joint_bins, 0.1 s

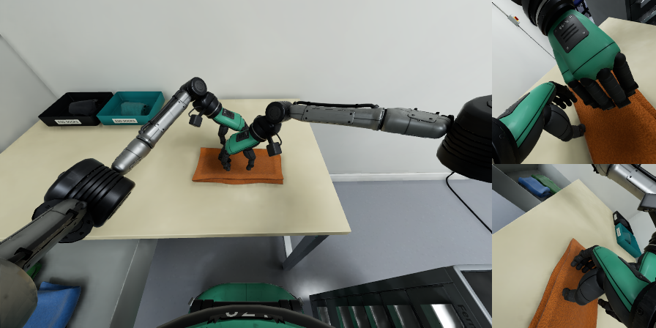R joints 91 29 -102 88 111 -44 -42, 483 25 853, -1 1 -100, 3 100 1, 49, tips 15 15 124, 21 79 126, 4 79 126, -12 79 121, -27 82 109. L joints 62 13 -41 58 74 -82 -65, 585 41 853, 1 -1 -100, -1 100 -1, 49, tips 15 -15 124, 21 -79 125, 4 -78 125, -12 -79 122, -28 -81 109. Torso joints 250. Base. Head 0 44. Camera 133 0 1297, 63 0 -77, 0 -100 0

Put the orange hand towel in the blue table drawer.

129 126 125 126 132 130 124 131 128 128 128 128 128 128 128 128 128 128 128 128 128 128 128 128 127 127 127 128 129 127 130 128 128 128 128 128 128 128 128 128 128 128 128 128 128 128 128 128 128 128 128 128
